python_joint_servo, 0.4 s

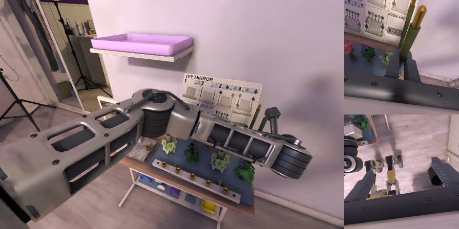R joints 140 56 -109 95 -61 110 -140, 387 -301 413, 0 0 -100, 0 -100 0, 110. L joints 84 -8 -103 77 23 -82 -79, 563 -110 183, 89 3 -46, 3 -100 0, 10. Torso joints 345. Base. Head 21 35. Camera 122 32 515, 77 29 -57, 36 -93 0
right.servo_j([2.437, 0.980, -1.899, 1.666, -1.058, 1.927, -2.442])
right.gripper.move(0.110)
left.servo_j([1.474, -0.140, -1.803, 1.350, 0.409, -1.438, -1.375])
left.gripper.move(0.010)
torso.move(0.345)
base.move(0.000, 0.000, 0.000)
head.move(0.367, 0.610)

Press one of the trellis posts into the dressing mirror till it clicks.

left.servo_j([1.573, 0.074, -1.741, 1.596, 0.467, -1.507, -1.413])
left.gripper.move(0.006)
head.move(0.365, 0.610)
